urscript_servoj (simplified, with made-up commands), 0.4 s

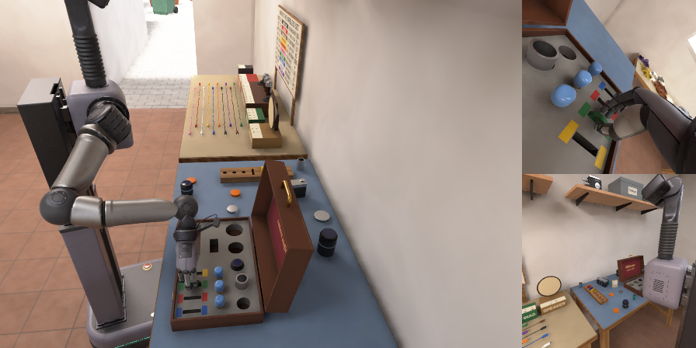R joints 119 127 48 117 28 92 -74, 219 -540 54, 2 -5 -100, -28 -96 5, 16, tips 13 25 104, 20 54 106, 5 53 105, -9 34 55. Torso joints 833. Base. Camera 153 -1141 803, 32 77 -56, 93 -36 4
servoj([2.0716, 2.2233, 0.8463, 2.0444, 0.4847, 1.5982, -1.2850])
rq_move(205)
set_thumb([0.013, 0.025, 0.104])
set_index([0.020, 0.054, 0.106])
set_middle([0.005, 0.053, 0.105])
set_ring([-0.009, 0.034, 0.055])
set_torso([0.833])
set_base([0.000, 0.000, 0.0000])

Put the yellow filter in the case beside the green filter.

servoj([2.0861, 2.1912, 0.8985, 2.1575, 0.5206, 1.6905, -1.3398])
rq_move(192)
set_thumb([0.013, 0.023, 0.104])
set_index([0.020, 0.056, 0.106])
set_middle([0.005, 0.055, 0.105])
set_base([0.000, 0.000, 0.0005])
